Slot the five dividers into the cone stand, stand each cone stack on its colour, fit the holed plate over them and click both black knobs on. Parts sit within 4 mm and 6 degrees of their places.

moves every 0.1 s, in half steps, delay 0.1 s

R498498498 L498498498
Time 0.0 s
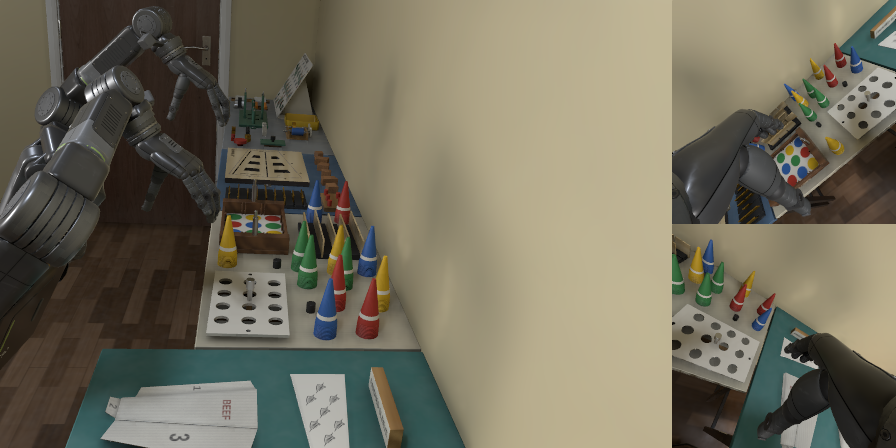C522 R443603506500600500600500496096t515488623i521606624m504606625r487607622l472604602e417581431 L430585598500600500400500503096t515512623i521394624m504394625r487393622l472396602e352590604

R496492498 L496492498
R492480497500500498500e500488504 L492480497500500498500e501492510
R490464497e496472504 L488464497e499478516
R488452499e490458503 L486452499e495462520
R490446499500500498500e488452505 L490444499500500498500e495450514
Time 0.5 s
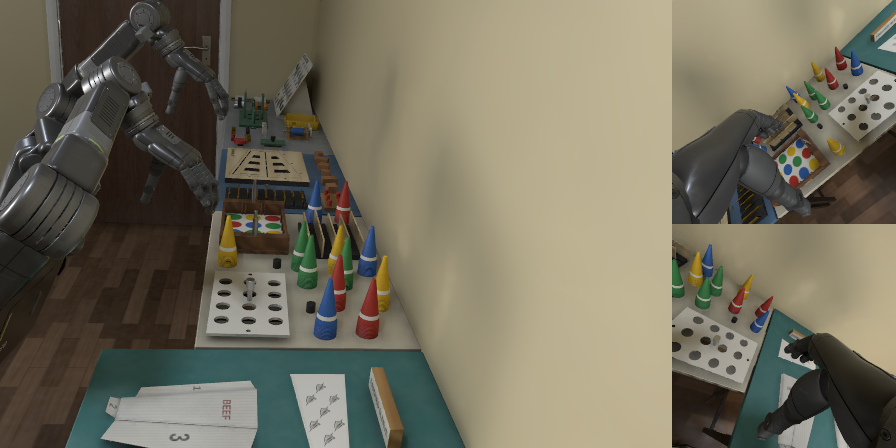C522 R441597506501600500600499496096t515488623i521606624m504606625r487607622l472604602e416576432 L429579599501600500400501503096t515512623i521394624m504394625r487393622l472396602e351586606

R496442498e486450505 L496440498e497442508
R500442498e486450505 L500442498e496442506
R500450498e486452503 L500450498e493444508
R500452498e486452501 L498452498e491446507
R498454498e486452501 L498454498e491448507
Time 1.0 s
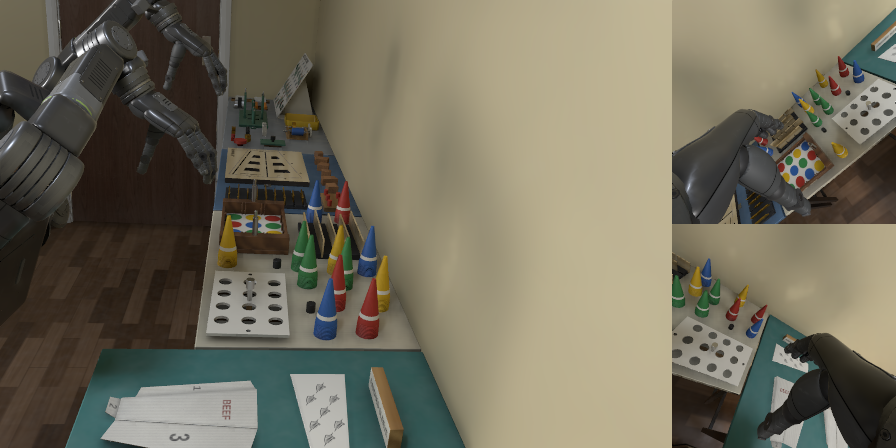C522 R441584506501600500600499497096t515488623i521606624m504606625r487607622l472604602e412564432 L428565599501600500400501503096t515512623i521394624m504394625r487393622l472396602e349572608

R498454496e486454501 L498454498e492446505
R500454496e486454501 L500454498e492446503
R500458498e488456501 L500456496e492450505
R500456498e488456503 L502454496e494450504
R500458498e488456503 L500456498500500500500e496450504
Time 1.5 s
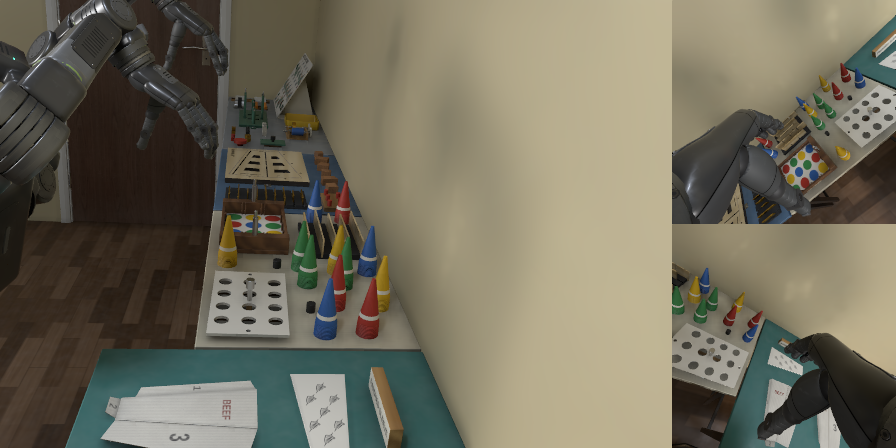C522 R441573506501600500600499496096t515488623i521606624m504606625r487607622l472604602e409552432 L429555598501600500400501504096t515512623i521394624m504394625r487393622l472396602e348558609

R502456498e488456503 L500456498e496450504
R502456498e488456503 L502456498e496450504
R502458498500500502500e490458505 L504456496e498450502
R502464496e492462503 L504462496500500502500e500454504
R502472496e494464500 L504470496e497460508
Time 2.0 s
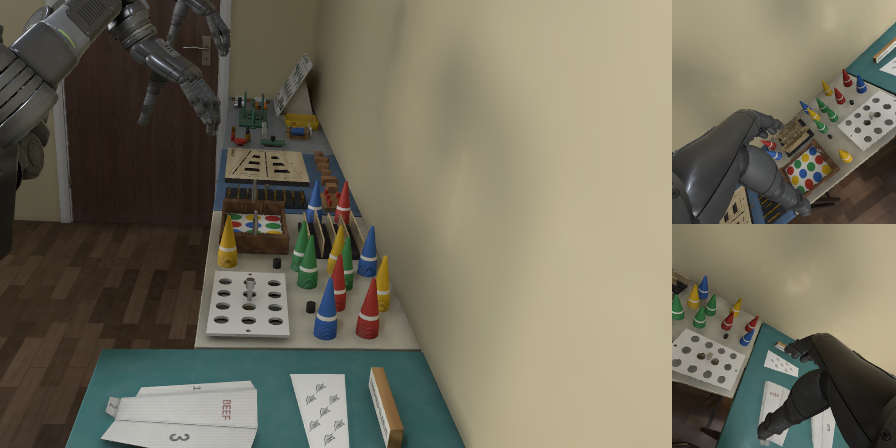C522 R442563506500600499600500496096t515488623i521606624m504606625r487607622l472604602e406542432 L430544598501600500400501503096t515512623i521394624m504394625r487393622l472396602e347546609

R504482496e498474500 L504482498e499474510
Le502492506
R502500498
L500498498
hold
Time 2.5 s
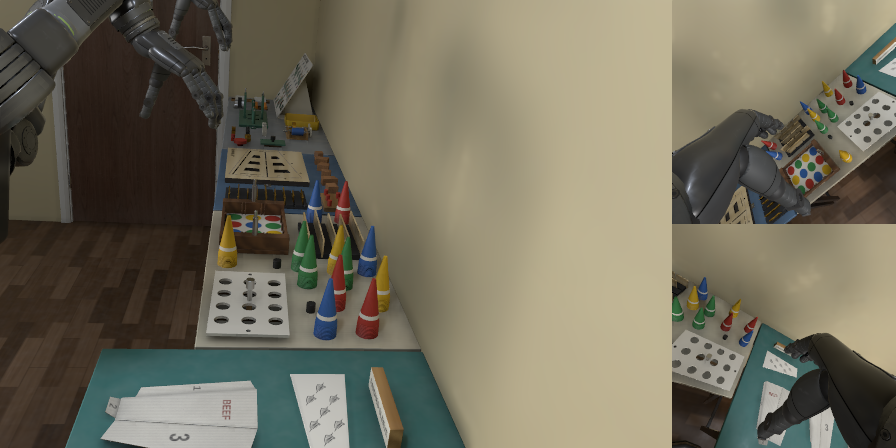C522 R443562506500600499600500496096t515488623i521606624m504606625r487607622l472604602e406539432 L430543599500600499400500503096t515512623i521394624m504394625r487393622l472396602e347543610

L498494496
hold
B500505498
B502514494
B503526488
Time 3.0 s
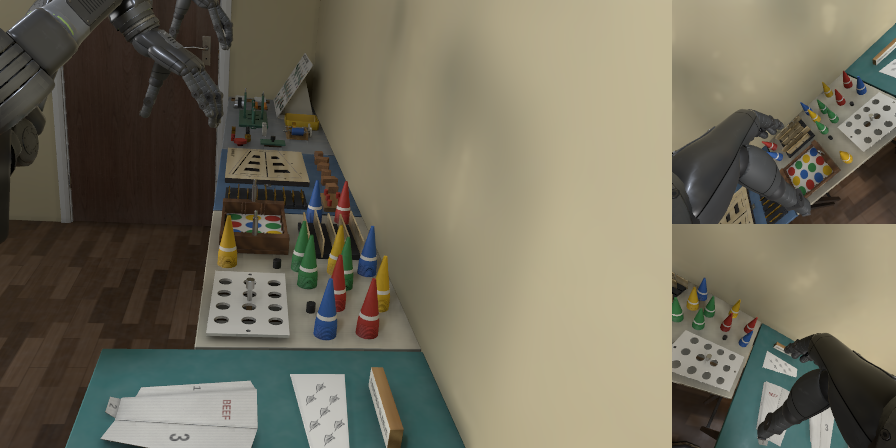C522 R443561506500600500600500496096t515488623i521606624m504606625r487607622l472604602e406539434 L431542599500600500400500504096t515512623i521394624m504394625r487393622l472396602e348543612

R501498508500500502500 B504537484
B506546480
B507551479
B507553477
B506552478
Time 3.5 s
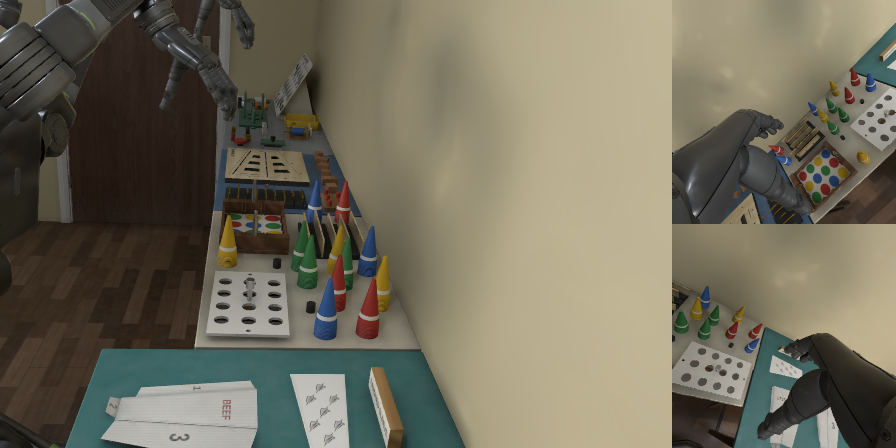C522 R448561524499600500599501488096t515488623i521606624m504606625r487607622l472604602e406539453 L444543617500600499401500511096t515512623i521394624m504394625r487393622l472396602e361543635

B506547479
L497494490502500500500 B505540482
B504530487
B502520492
B501509496
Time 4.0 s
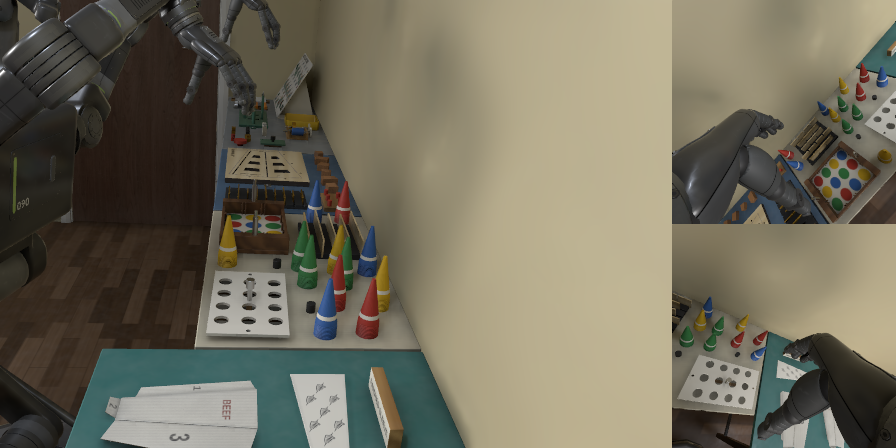C522 R454561536499600500598501483096t515488623i521606624m504606625r487607622l472604602e407539466 L454543630500600500401500517096t515512623i521394624m504394625r487393622l472396602e372542650

hold
hold
hold
hold
hold
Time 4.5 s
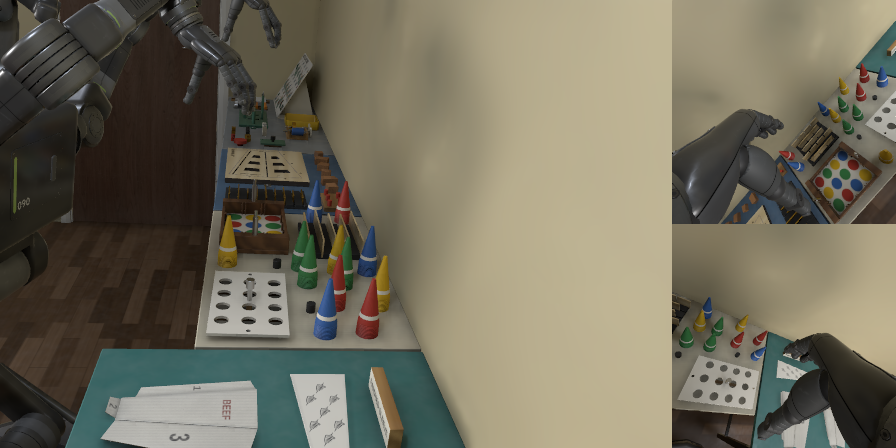C522 R453561536499600500598501482096t515488623i521606624m504606625r487607622l472604602e407539468 L455542629500600500402500518096t515512623i521394624m504394625r487393622l472396602e374542653

hold
hold
hold
L496496496
hold
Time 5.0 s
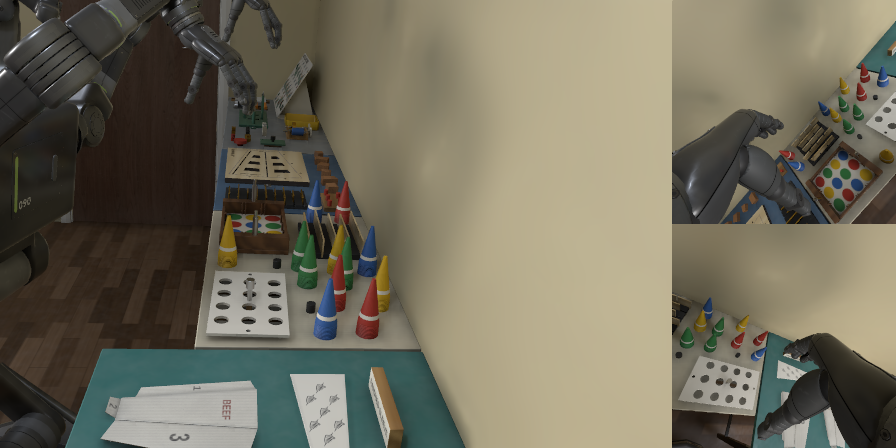C522 R454561536500600500598500482096t515488623i521606624m504606625r487607622l472604602e407539468 L455542630500600500402500517096t515512623i521394624m504394625r487393622l472396602e374542653

hold
L500498498r500502500
Li501500500m501500500r500520501l501508504
Li502500500r501552487l503537506
Lm502500500r502563458l507561486
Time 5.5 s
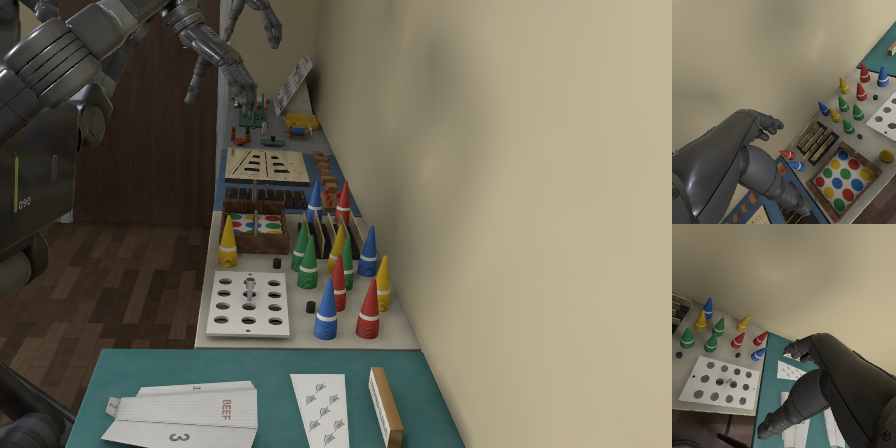C522 R454561536499600500598500482096t515488623i521606624m504606625r487607622l472604602e407539469 L455543630500600500402500517096t515512623i522395624m505394625r488417622l473408608e374542653

Li502500500r502543447l506554460
Lr502515460l505528455
Lr501501486l501504473
Lr500500498l500500491
R496498494 L500502498t500498501i500506501m500503500r500500497l500499495
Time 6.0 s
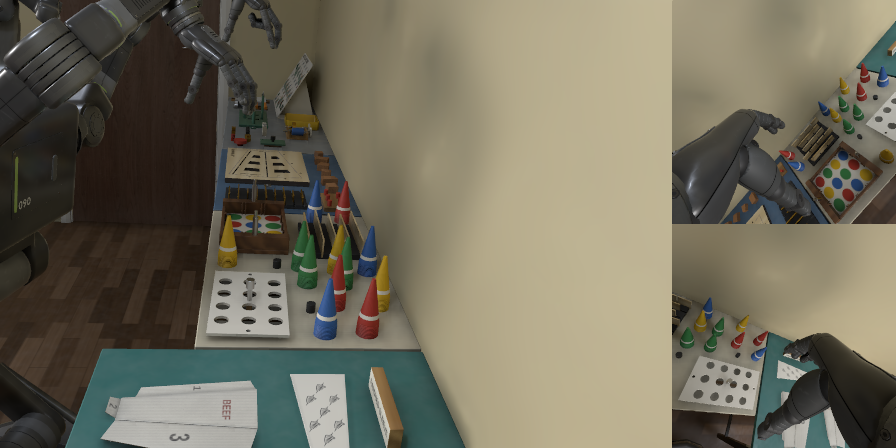C522 R454561536499600500598500482096t515488623i521606624m504606625r487607622l472604602e407539469 L455543630500600500402500517096t515512623i524395624m506394625r490460569l479461564e374542653

R492498473e483486479 L510520499500498500500t500492501i500511501m500508500
R486498447500502500500e465474453 L524542502500496498500t500489501i500514501m500512500
R478498418500504500500e453474428 L540570503500492498500t500488501i500512500m500512500
R473498400500506500500e458490415 L550588504500490498500t500488500i500511500m500512500
R472498392e464506409 L556600502500490498500t500488500i500511500m500512500
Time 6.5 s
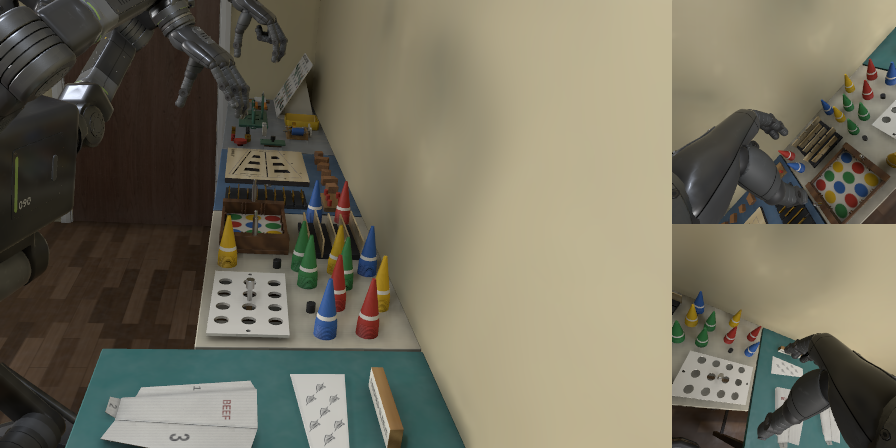C522 R450561522500600500598500480096t515488623i521606624m504606625r487607622l472604602e399535455 L462555631501600500401501513072t515498625i524413626m506409625r490460566l479461560e376548656

R472498390500504500500e464514409 L560602504500490498500t500488500i500511500m500512500
R472498392500504500500e460518413 L560602504500488498500t500488500i500512500m500512500
R470498392500506500500 L560602506500488498500t500489500i500512500m500512500
R470498392500506500500 L558600506500490496500t500490500i500513500m500512500
R470498392500506500500 L558600506500490496500t500491500i500512500m500512500
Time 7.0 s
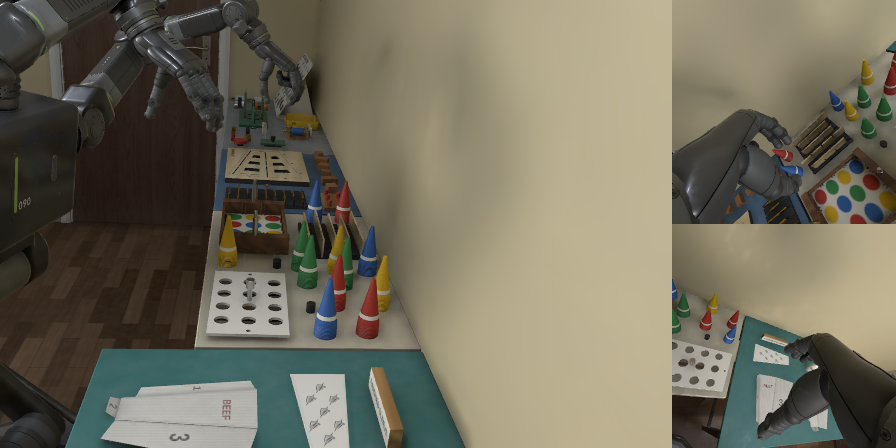C522 R443561496500600500597500476096t515488623i521606624m504606625r487607622l472604602e389541433 L477581632502600500400502504036t515481625i524431626m506428625r490460566l479461560e382556660

R472498392 L558602504500488496500t500490500i500506500m500512500
R472498390498504500500 L560602504500488496500t500489500i500504500m500505500
R472498390498506500500e442534438 L560602504500490496500t500499500i500503500
R470498392 L558600506500490496500t501489497i499508498m500506498r500499498l500500499
R470498392500504502500 L556602506500488496500t500498500i500501500m500502500r500499500l501500500
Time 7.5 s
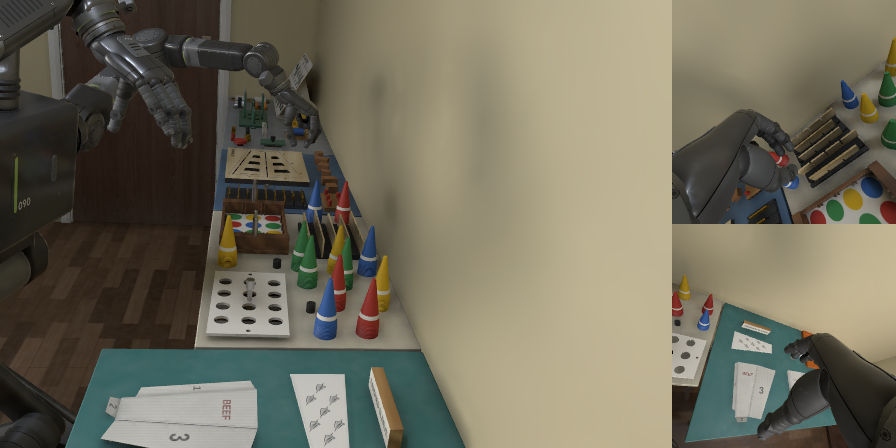C522 R437561469501600500596499472096t515488623i521606624m504606625r487607622l472604602e376550416 L492607634504600500400504495015t515470624i524441625m506438625r490460566l479461560e391559659

R470498392500506502500 L554604506500488496500t500491498i499503499m500504499r500500499l500500499
R472500392500506500500 L548608503500490498500t501483494i499506497m500507497r500500498l500500498
R471500398500504500500 L538608503500492498500t499501500i500498500m500499500r500500501l500501500
R476498414500504500500e454534471 L528608502500494498500t499506502i501495501r500500501l500500501
R481498434e465522481 L520604501m500495502
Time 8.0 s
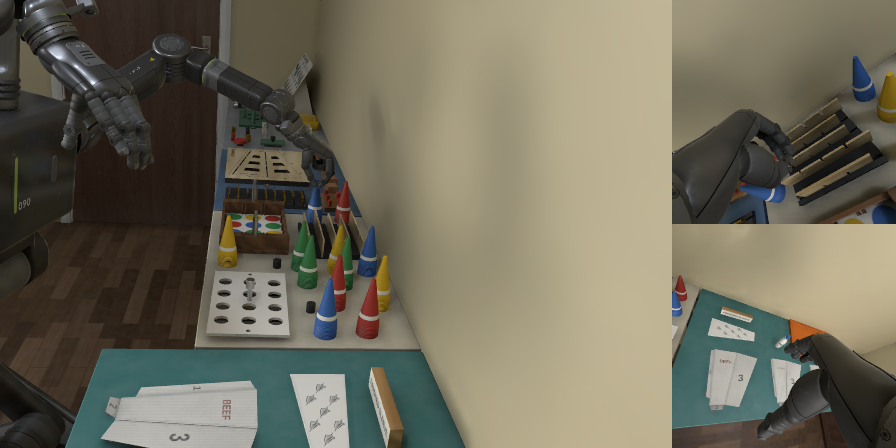C522 R430561444500600501595500468096t515488623i521606624m504606625r487607622l472604602e364560406 L503635635505600501401505487006t515462623i523442625m506441624r490460566l479461559e405562654

R488498465 L512586501
L504562502
L500532500500500498500
hold
hold
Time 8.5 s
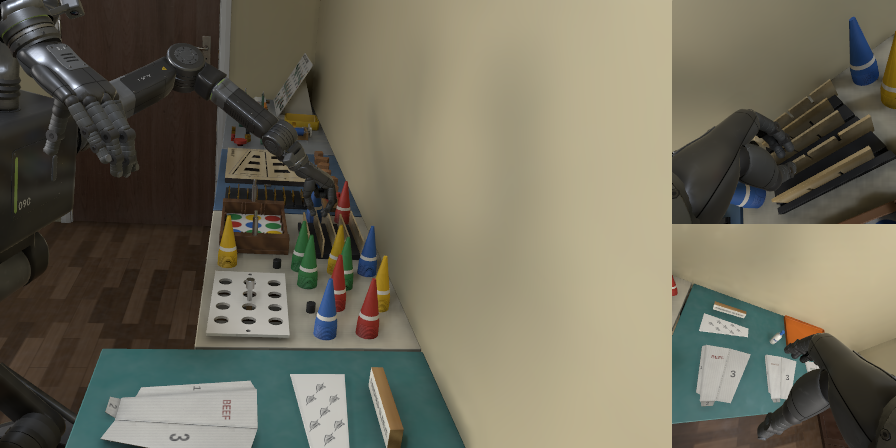C522 R429561439500600500595500468096t515488623i521606624m504606625r487607622l472604602e361562404 L504649636506600501401506486012t515466624i524439625m506440625r490460566l478461560e410566652

hold
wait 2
R498496500 L498494500
hold
hold
R496498498
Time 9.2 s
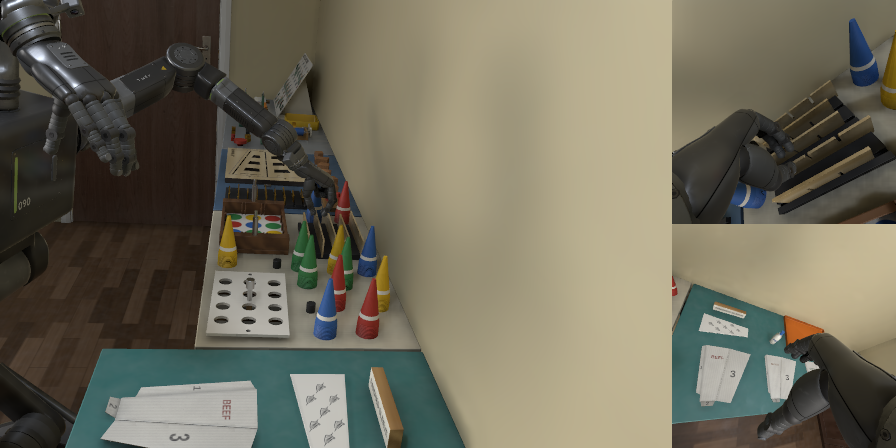C522 R429561439500600500595500468096t515488623i521606624m504606625r487607622l472604602e361561405 L504648636506600501401506486012t515466624i524439625m506440625r490460566l478461560e410566652

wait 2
L502516498
L502532498
L502538498
L500532500
L500520500
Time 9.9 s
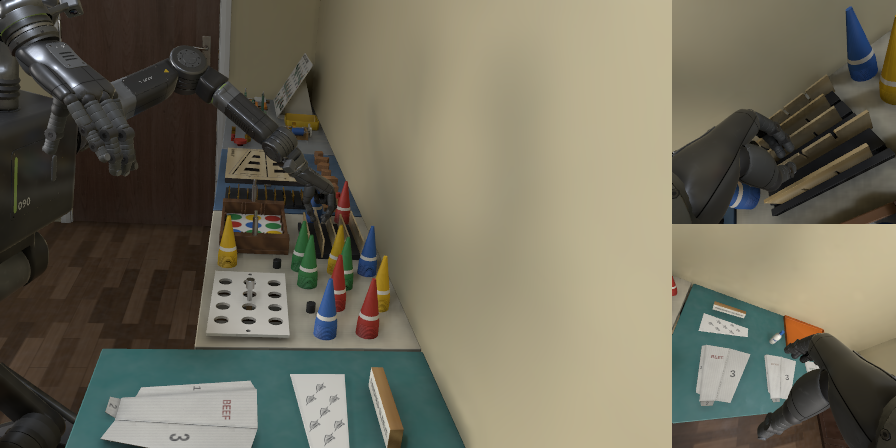C522 R429561439500600500595500468096t515488623i521606624m504606625r487607622l472604602e361562404 L505654635506600501401506487012t515466624i524439625m506440625r490460566l478461560e413568651

L498506500
hold
Lt500497500i500502500m500502500
Lt500495500i500504500m500504500
Li500505500m500504500
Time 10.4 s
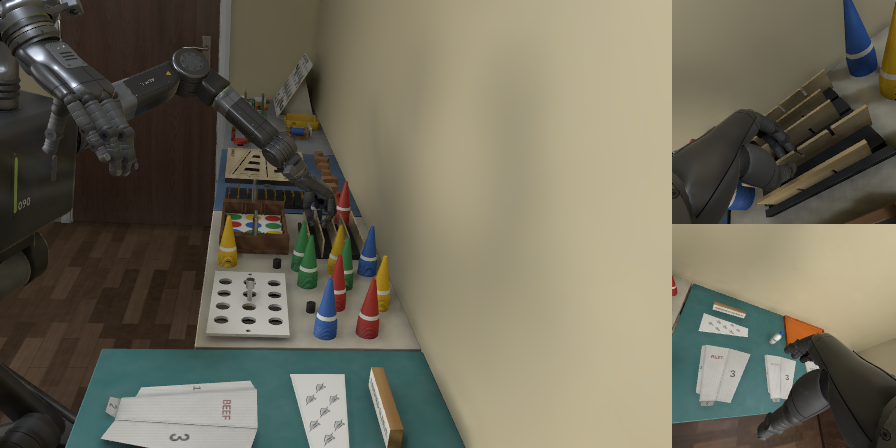C522 R429561439500600500595500468096t515488623i521606624m504606625r487607622l472604602e361562404 L505656635506600501401506486008t515464624i524441625m506441625r490460566l478461560e413569651

Lt500496500i500505500m500504500
Lt500496500i500505500m500504500
Lt500499500i500505500m500505500
Lt501497499i499502499m500501499
Lt502488496i498505498m500504498r500500498l501500498
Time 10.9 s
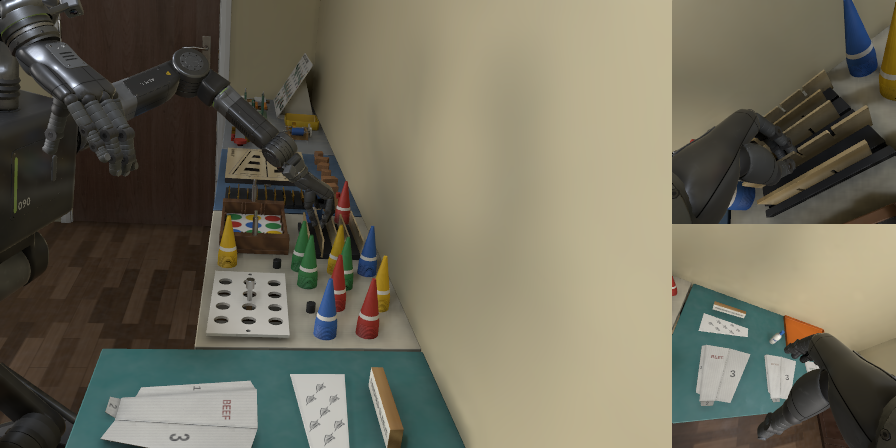C522 R429561439500600500595500468096t515488623i521606624m504606625r487607622l472604602e361562404 L505656635506600501401506486001t515463625i524447626m506446626r490460566l478461560e413569651

Lt503479492i498507497m499506496r500500497
Lt503478491i498509496m499508495l501500497
Lt502479491i498511495m499510495r500500497
Lr500500497l501500497
Lt502480492r500500497
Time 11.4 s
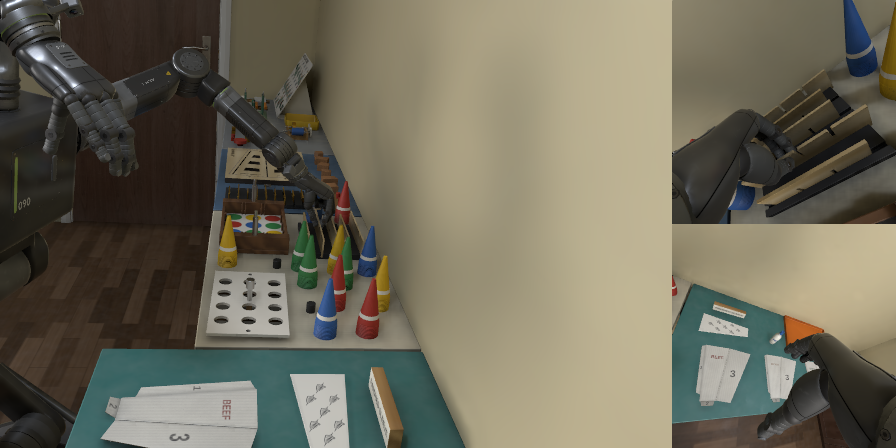C522 R429561439500600500595500468096t515488623i521606624m504606625r487607622l472604602e361562404 L505656635506600501401506486000t515460624i524446625m506446625r490460562l479461556e413569651

Lr500500497l500500498
Lr500500497l500500498
hold
Lr500499498l500499498
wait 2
L498474500r499499499l500499499
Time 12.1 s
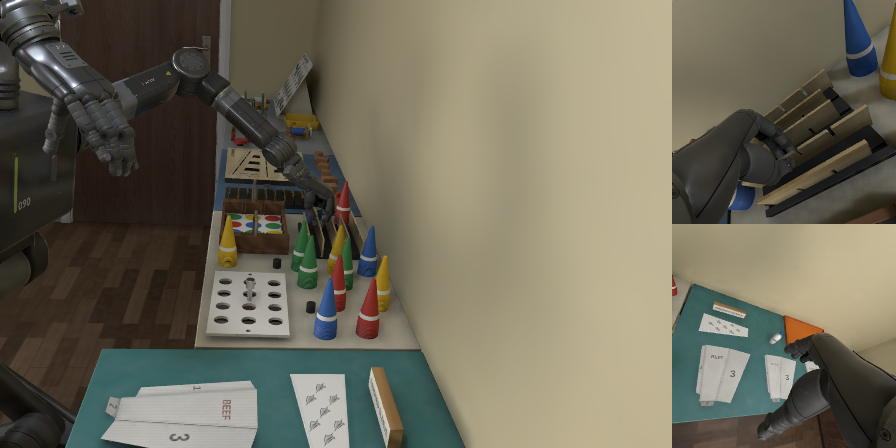C522 R429561439500600500595500468096t515488623i521606624m504606625r487607622l472604602e361562404 L505656635506600501401506486000t515460624i525446625m506446625r491459557l479460552e413569651

L498450500
L490428499
L478422502r500498499l500499499
L453430507502500500500
L429448513
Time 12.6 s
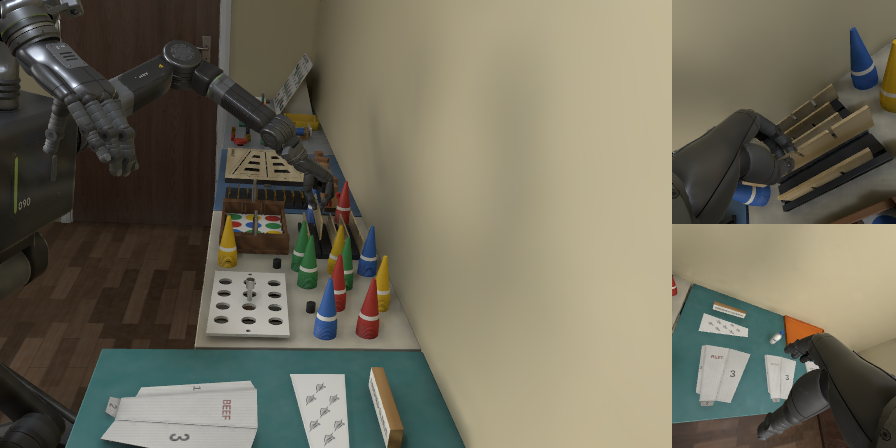C522 R429561439500600500595500468096t515488623i521606624m504606625r487607622l472604602e361562404 L501641636506600501401506486000t515460624i525447625m506446625r490457556l478458551e404564655

L419474514504500500500e418518548
L421494512e424542547
L425504511504500502500e429542539
L423506509504500502500e432512525
L421504508e435468507
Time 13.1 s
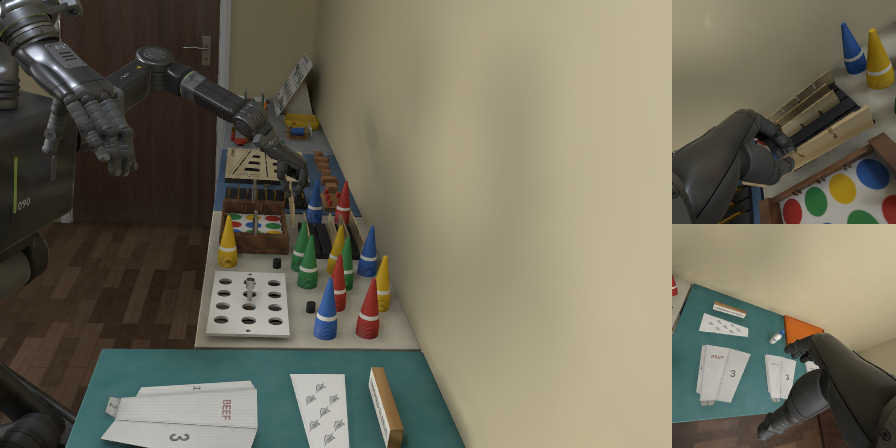C522 R429561439500600500595500468096t515488623i521606624m504606625r487607622l472604602e361562404 L484639639506600503401506486000t515460624i525447625m506446625r490457556l478458551e388571664

L421504510504500502500
L431504511
L449502508
L474500504
hold
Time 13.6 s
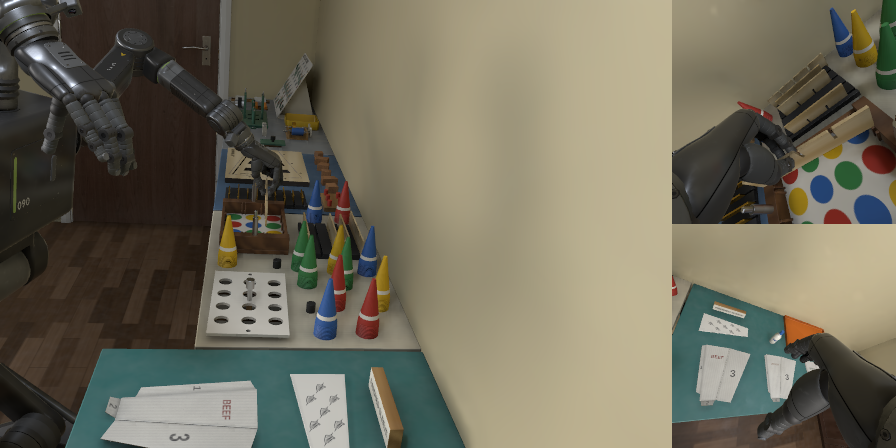C522 R429561439500600500595500468096t515488623i521606624m504606625r487607622l472604602e361562404 L468640641505600505401506487000t515460624i525447625m506446625r490457556l478458551e375561664

L500500500
hold
hold
L502508498502498498500
L506520498504496498500
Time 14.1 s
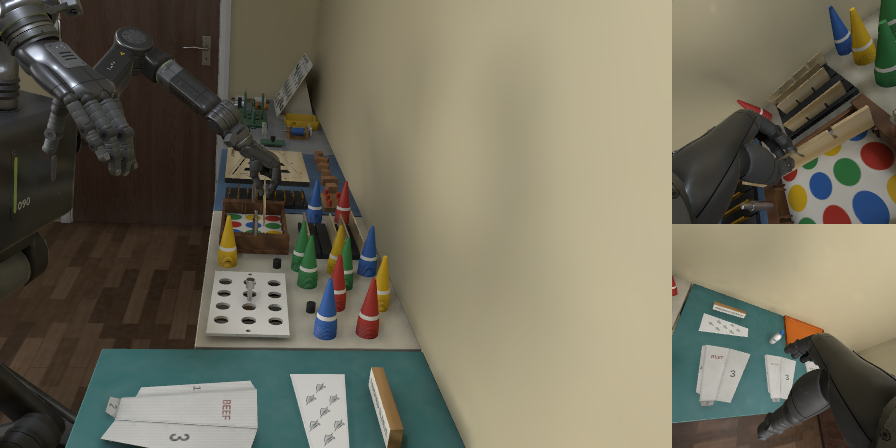C522 R429561439500600500595500468096t515488623i521606624m504606625r487607622l472604602e361562404 L468640641505600506401506487000t515460624i525447625m506446625r490457556l478458551e375561663

R500500500 L508522499504496498500
L506514498
L500504498
L494500498
L492500497
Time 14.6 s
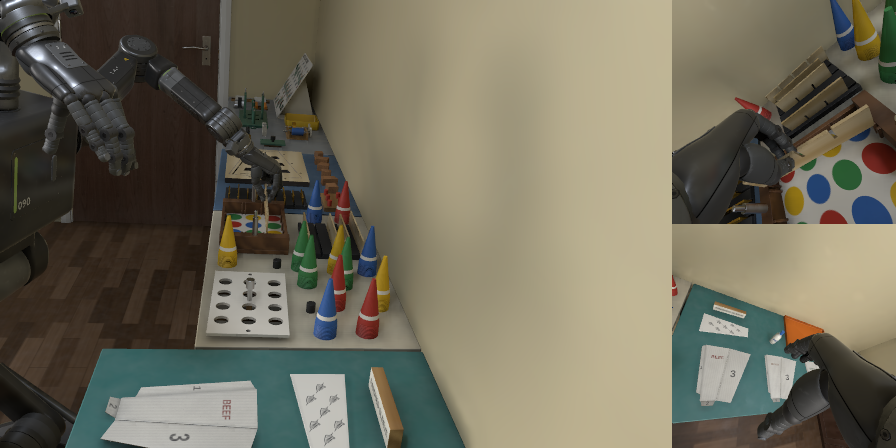C522 R429561439500600500595500468096t515488623i521606624m504606625r487607622l472604602e361562404 L468644641506600508401507485000t515460624i525447625m506446625r490457556l478458551e376565665

L490500497
L496500498
L504498500
L510500501
L510500501
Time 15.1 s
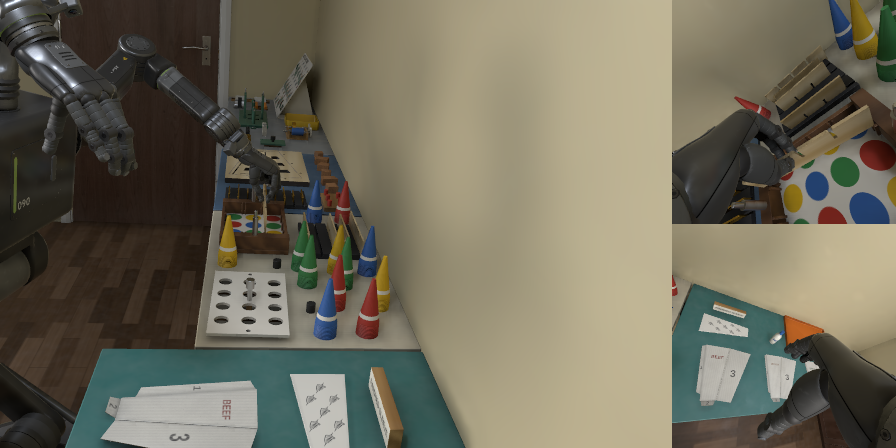C522 R429561439500600500595500468096t515488623i521606624m504606625r487607622l472604602e361562404 L468644641506600508401507485000t515460624i525447625m506446625r490457556l478458551e376565665

L504502498
L498502498500502500500
L496506496
L498506496
L500508496498500500500
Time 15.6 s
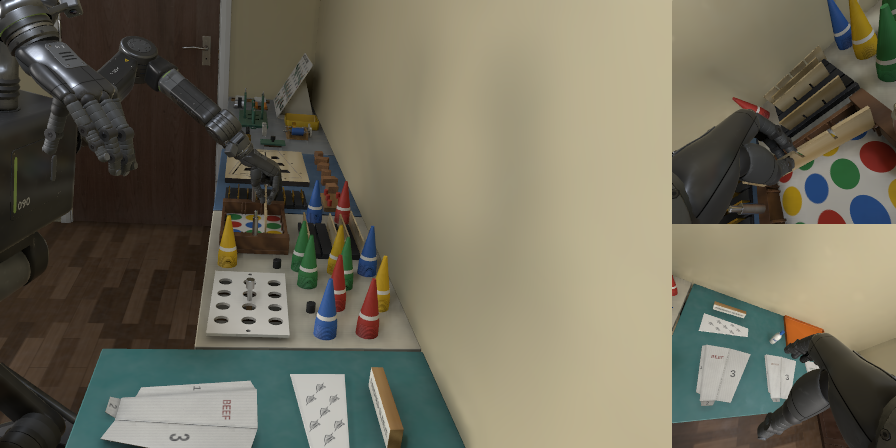C522 R429561439500600500595500468096t515488623i521606624m504606625r487607622l472604602e361562404 L469646641506600508401507486000t515460624i525447625m506446625r490457556l478458551e377566665

L500506498
L498504500
L496500500498498500500
hold
L496500500498496500500
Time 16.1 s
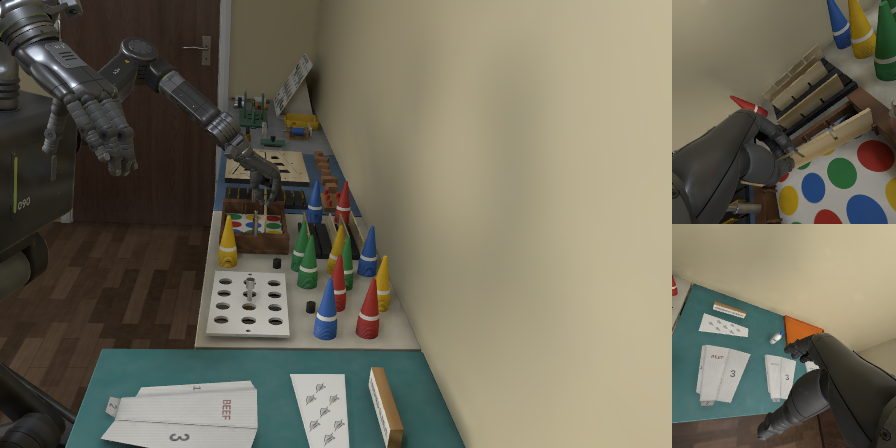C522 R429561439500600500595500468096t515488623i521606624m504606625r487607622l472604602e361562404 L468647640506600506401507485000t515460624i525447625m506446625r490457556l478458551e377567666

hold
hold
L500498500498502500500
L502500502
L502498502
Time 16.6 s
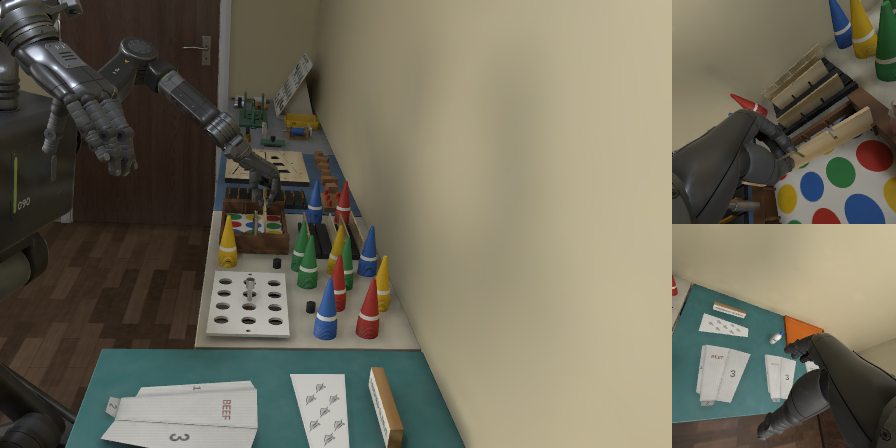C522 R429561439500600500595500468096t515488623i521606624m504606625r487607622l472604602e361562404 L468647641506600505402507484000t515460624i525447625m506446625r490457556l478458551e377567666

hold
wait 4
L500500498
hold
hold
hold
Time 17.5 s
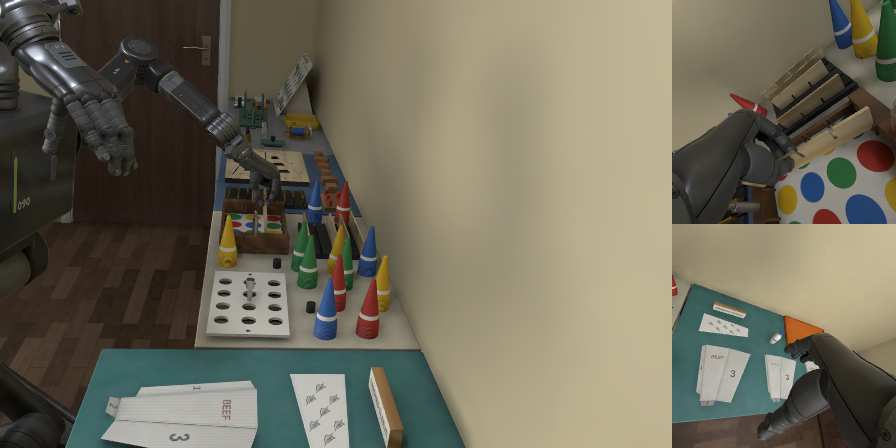C522 R429561439500600500595500468096t515488623i521606624m504606625r487607622l472604602e361562404 L468647641506600505401507484000t515460624i525447625m506446625r490457556l478458551e377567666

L500512500498500500500
L500528500
L500536502496500500500
L500532502t502484494i497508497m500507496
L500520500t500495498i499503499m500503499
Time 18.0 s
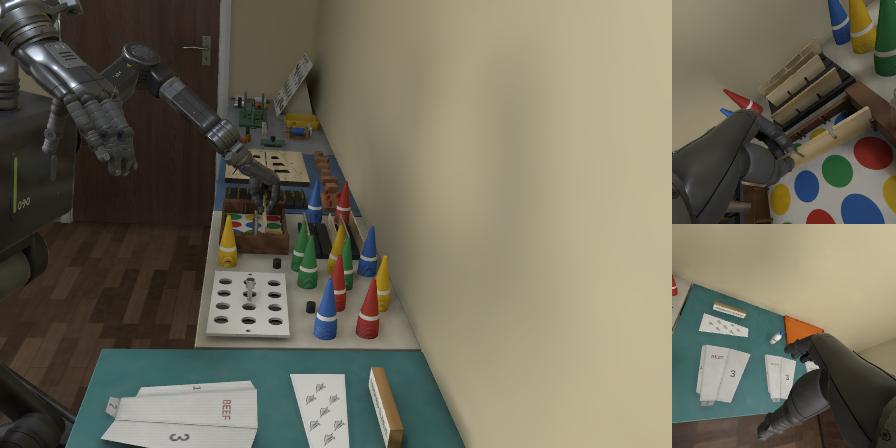C522 R429561439500600500595500468096t515488623i521606624m504606625r487607622l472604602e361562404 L468654641506600503402507484000t515460624i524447625m506446625r490457556l478458551e378571667

Lt500501500i500499500m500499500
Lt500501500
Lt500501500i501498500m500498500
L500500500t500502500i500497500m500497500
Lt500504500i500495500m500495500r500501501l500501501
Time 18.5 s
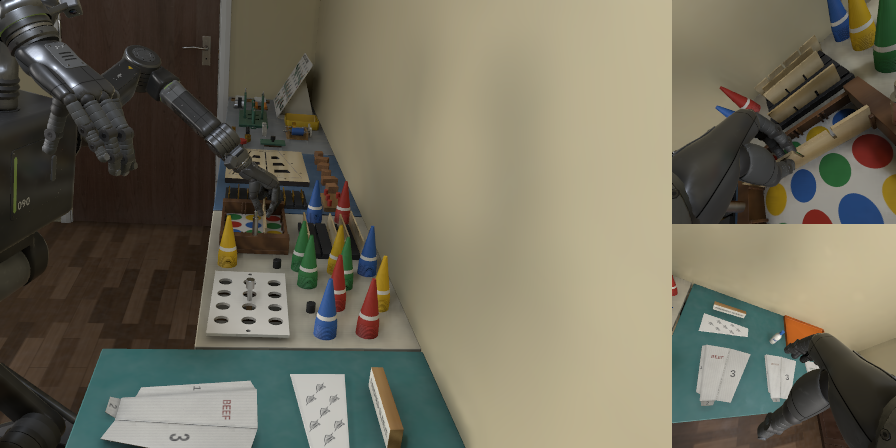C522 R429561439500600500595500468096t515488623i521606624m504606625r487607622l472604602e361562404 L468655641506600503402507484003t514463624i525445625m506444625r490457556l478458551e378572667

Lt501504500m500496500r500501502
Li499497500r500502506l501502505
Lr500501504l501501504
L500494498r500503504l501501506
L500478498r500502503l500501504
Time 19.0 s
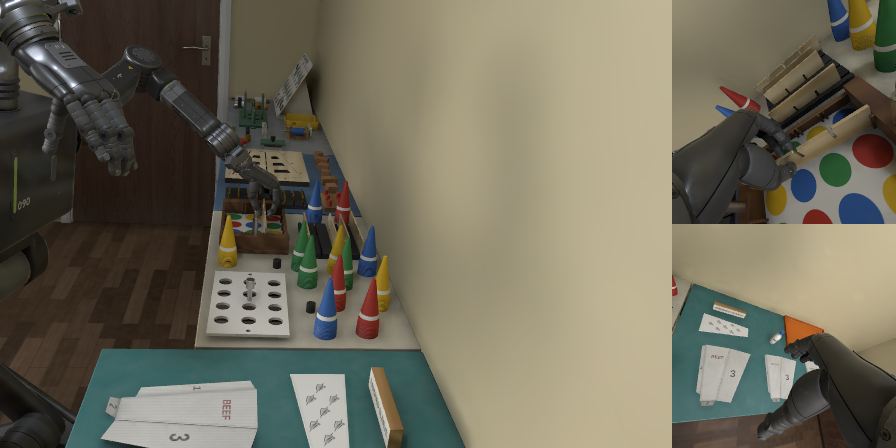C522 R429561439500600500595500468096t515488623i521606624m504606625r487607622l472604602e361562404 L468655641506600503402507484012t515467624i524440625m506440625r490459561l479460555e378572667

L504460498r500501503l500501504
L522448500r500500502l500500502
L538448499r500500502
L544466497498502500500r500499502e520516501
L540486497
